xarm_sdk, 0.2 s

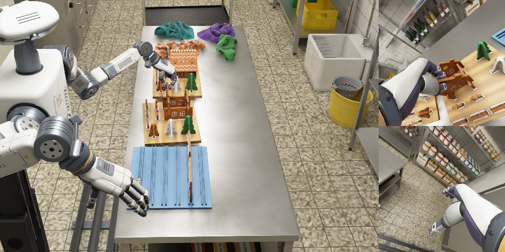R 365 -507 1430, 0 0 -100, 100 0 0, 96, tips 15 -12 123, 21 106 124, 4 106 125, -13 107 122, -28 104 102. L 440 661 1027, 1 1 -100, -100 -8 -1, 3, tips 15 -37 124, 24 -55 126, 6 -55 125, -11 -43 56, -21 -40 52. Base. Camera 511 -1254 2189, 1 81 -59, 100 -1 1
right.set_servo_cartesian([365.5, -506.9, 1429.7, -180.0, 0.0, 90.0])
right.set_gripper_position(850)
right.move_thumb(14.9, -12.0, 123.1)
right.move_index(21.1, 105.6, 124.2)
right.move_middle(3.9, 106.3, 125.3)
right.move_ring(-12.6, 106.7, 121.6)
right.move_little(-28.1, 104.4, 102.2)
left.set_servo_cartesian([440.4, 661.1, 1026.9, -179.2, 0.6, -85.4])
left.set_gripper_position(30)
left.move_thumb(15.4, -36.9, 124.4)
left.move_index(23.7, -55.3, 125.8)
left.move_middle(5.7, -55.4, 125.2)
left.move_ring(-10.5, -43.3, 56.1)
left.move_little(-21.5, -40.3, 52.1)
base.move(0.0, 0.0, 0.0)

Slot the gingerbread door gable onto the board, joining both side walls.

right.set_servo_cartesian([365.4, -507.0, 1429.7, -180.0, 0.0, 90.0])
left.set_servo_cartesian([440.4, 661.2, 1020.9, -179.2, 0.6, -85.3])
left.set_gripper_position(0)
left.move_thumb(17.5, -48.8, 120.5)
left.move_index(22.5, -48.5, 123.9)
left.move_middle(5.4, -49.9, 122.7)
left.move_ring(-10.3, -42.6, 55.8)
left.move_little(-21.2, -40.9, 51.9)
